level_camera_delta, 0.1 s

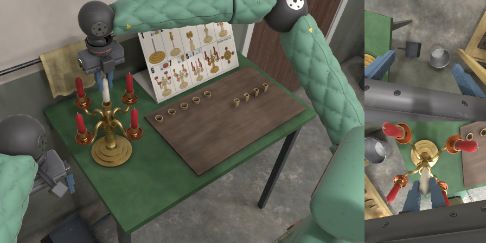R -169 713 782, 1 100 0, 82 -1 57, 18. L -247 724 413, 0 100 0, -79 0 -62, 110. Base. Camera 1019, 5 74 68, 100 -7 0

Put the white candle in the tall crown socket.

R500505500500500500490 L501500501500500500500 B500500500
